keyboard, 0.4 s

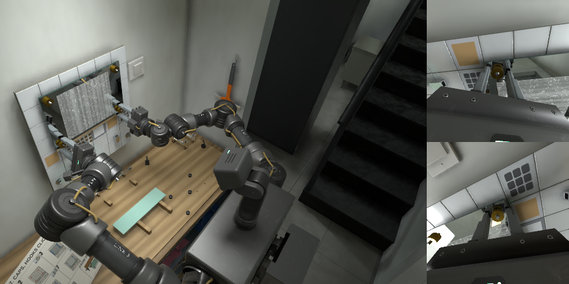R -276 855 1004, -81 0 58, -11 98 -15, 35. L -432 853 785, -82 1 58, 19 -94 29, 35. Base. Camera 1315, 8 70 71, 99 -12 0

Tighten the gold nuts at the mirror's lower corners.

R> w1 i39 l28 L> f1 i39 l28
